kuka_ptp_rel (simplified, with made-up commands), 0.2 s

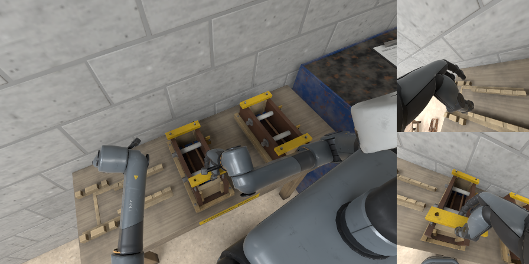R joints 22 28 -67 126 1 -96 101, 399 28 185, -7 28 -96, 94 -31 -16, 16, tips 16 23 123, 25 65 125, 6 45 64, -14 43 56. L joints 15 39 -19 110 12 -86 56, 588 310 233, 1 0 -100, -89 -45 0, 39, tips 17 -8 123, 27 -84 125, 6 -44 75, -13 -41 66. Torso joints 825. Base. Camera 99 185 931, 52 -23 -82, -53 -84 -10

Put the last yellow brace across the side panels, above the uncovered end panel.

R: PTP_REL {A1 0.26, A2 -1.39, A3 -1.16, A4 -1.44, A5 -0.05, A6 -0.15, A7 -0.02}
R: GRIP(0.6)
R: SET_index({index_x 0.0, index_y -0.1, index_z 0.9})
L: PTP_REL {A1 0.04, A2 0.00, A3 0.00, A4 -0.06, A5 0.03, A6 0.02, A7 -0.02}
